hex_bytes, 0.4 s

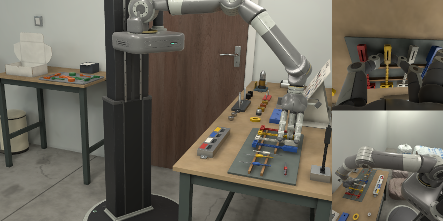R 520 531 1462, -3 100 -8, -37 -9 -92, 15, tips 0 -21 176, 30 124 157, 0 17 179, -30 124 157. Base. Camera 556, 0 28 96, 100 -2 0

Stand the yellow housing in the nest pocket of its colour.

80180776B800800800FFF8008E67878007A084A80068272580079E851800800800
